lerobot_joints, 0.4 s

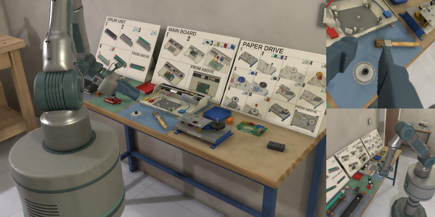R joints -20 39 127 -70 58 -27, 456 -52 87, 14 -80 -59, -95 -28 15, 37. Torso joints 219. Base. Camera -819 -651 741, 83 31 -46, 32 -94 -6
{"j1.pos": -20.5, "j2.pos": 38.6, "j3.pos": 127.3, "j4.pos": -70.5, "j5.pos": 57.7, "j6.pos": -26.5, "grip.pos": 41, "t1.pos": 219.3, "forward.pos": 0.0, "left.pos": 0.0, "turn_left.pos": 0.0}

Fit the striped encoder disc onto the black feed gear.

{"j1.pos": -20.5, "j2.pos": 42.8, "j3.pos": 128.2, "j4.pos": -74.6, "j5.pos": 57.1, "j6.pos": -21.0, "grip.pos": 41, "t1.pos": 219.4, "forward.pos": 0.0, "left.pos": 0.0, "turn_left.pos": 0.0}
